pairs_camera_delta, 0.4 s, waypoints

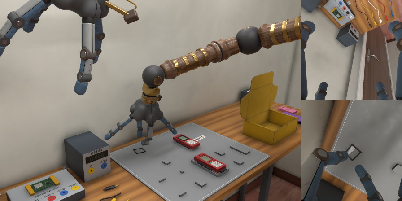R -36 153 1154, -16 86 49, 33 51 -79, 29, tips 0 -24 179, 146 0 157, 0 25 179, -146 0 158. L -201 -97 574, -48 77 42, 64 64 -43, 195, tips 0 110 179, 110 0 179, 0 -110 179, -110 0 179. Camera 606, 1 -94 -34

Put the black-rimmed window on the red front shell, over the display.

R: position x=-11 y=+43 z=+22 rotation rx=-9.6 ry=-1.6 rz=-10.6 grip=+1 thumb thumb_x=+0 thumb_y=-1 thumb_z=-1 index index_x=+0 index_y=+0 index_z=+0 middle middle_x=+0 middle_y=+0 middle_z=+0 ring ring_x=+0 ring_y=+0 ring_z=+0 | L: position x=+0 y=+0 z=+0
